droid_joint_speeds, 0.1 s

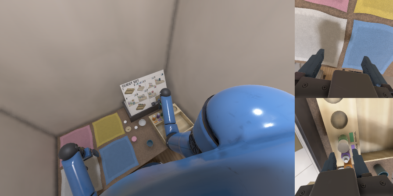R joints 24 10 99 0 -109 65, 455 -386 164, 0 0 -100, -100 0 0, 42. L joints 4 -8 119 0 -111 -4, 377 236 163, 0 0 -100, 1 -100 0, 94. Torso joints 826. Base. Camera 97 -38 927, 55 -31 -78, -49 -87 0

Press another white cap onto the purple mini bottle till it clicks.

[-0.44, -0.15, 0.21, 0.00, -0.06, 0.44, 0.56, -0.01, 0.00, 0.00, 0.00, 0.00, 0.01, 0.00, 0.000, 0.000, 0.000, 0.00]
